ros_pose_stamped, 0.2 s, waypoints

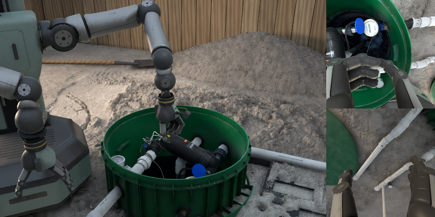R 550 84 355, 0 0 -100, 0 100 0, 126, tips 0 -75 145, 23 74 147, 0 74 147, -23 74 147. L 385 541 337, 9 2 -100, 54 -84 3, 0, tips 0 0 145, 23 -11 108, 0 -11 108, -23 -11 108. Camera 1444 148 1007, -85 30 -43, 34 94 -2
right_pose: {position: {x: 0.5502, y: 0.0840, z: 0.3553}, orientation: {x: 0.001, y: 1.000, z: 0.002, w: 0.002}}
right_gripper: {position: 0.1261}
right_thumb: {thumb_x: 0.0000, thumb_y: -0.0753, thumb_z: 0.1451}
right_index: {index_x: 0.0230, index_y: 0.0736, index_z: 0.1467}
right_middle: {middle_x: 0.0000, middle_y: 0.0736, middle_z: 0.1467}
right_ring: {ring_x: -0.0230, ring_y: 0.0736, ring_z: 0.1467}
left_pose: {position: {x: 0.3854, y: 0.5411, z: 0.3373}, orientation: {x: 0.957, y: 0.285, z: 0.047, w: 0.003}}
left_gripper: {position: 0.0000}
left_thumb: {thumb_x: 0.0000, thumb_y: 0.0001, thumb_z: 0.1447}
left_index: {index_x: 0.0230, index_y: -0.0108, index_z: 0.1085}
left_middle: {middle_x: 0.0000, middle_y: -0.0114, middle_z: 0.1084}
left_ring: {ring_x: -0.0230, ring_y: -0.0113, ring_z: 0.1080}

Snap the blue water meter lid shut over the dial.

right_pose: {position: {x: 0.5502, y: 0.0841, z: 0.3552}, orientation: {x: 0.001, y: 1.000, z: 0.002, w: 0.002}}
left_pose: {position: {x: 0.3864, y: 0.5737, z: 0.3314}, orientation: {x: 0.930, y: 0.363, z: 0.060, w: 0.006}}
left_thumb: {thumb_x: 0.0000, thumb_y: -0.0001, thumb_z: 0.1447}
left_index: {index_x: 0.0230, index_y: -0.0108, index_z: 0.1089}
left_middle: {middle_x: 0.0000, middle_y: -0.0116, middle_z: 0.1086}
left_ring: {ring_x: -0.0230, ring_y: -0.0115, ring_z: 0.1080}
